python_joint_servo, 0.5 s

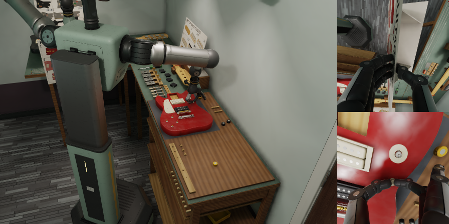R joints 71 57 -98 86 -64 -9 148, 502 -394 55, 1 0 -100, 86 -51 1, 4, tips 0 -12 128, 23 92 138, 0 9 130, -23 90 139. L joints 158 63 -147 118 -84 22 -3, 434 413 401, 5 5 -100, 72 69 8, 0, tips 0 9 144, 23 -6 146, 0 -6 146, -23 -6 145. Torso joints 868. Base. Camera -1059 -747 1122, 77 26 -59, 33 -94 2
right.servo_j([1.240, 0.999, -1.716, 1.505, -1.125, -0.159, 2.589])
right.gripper.move(0.004)
right.move_thumb(0.000, -0.012, 0.128)
right.move_index(0.023, 0.092, 0.138)
right.move_middle(0.000, 0.009, 0.130)
right.move_ring(-0.023, 0.090, 0.139)
left.servo_j([2.752, 1.092, -2.559, 2.066, -1.470, 0.377, -0.052])
left.gripper.move(0.000)
left.move_thumb(0.000, 0.009, 0.144)
left.move_index(0.023, -0.006, 0.146)
left.move_middle(0.000, -0.006, 0.146)
left.move_ring(-0.023, -0.006, 0.145)
torso.move(0.868)
base.move(0.000, 0.000, 0.000)

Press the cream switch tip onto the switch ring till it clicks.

right.servo_j([1.239, 0.998, -1.717, 1.505, -1.125, -0.159, 2.589])
right.gripper.move(0.007)
right.move_thumb(0.000, -0.014, 0.128)
right.move_index(0.023, 0.092, 0.139)
right.move_middle(0.000, 0.012, 0.130)
right.move_ring(-0.023, 0.089, 0.139)
left.servo_j([2.754, 1.092, -2.558, 2.068, -1.471, 0.376, -0.050])
left.move_thumb(0.000, -0.013, 0.131)
left.move_index(0.023, 0.007, 0.140)
left.move_middle(0.000, 0.007, 0.139)
left.move_ring(-0.023, 0.009, 0.138)
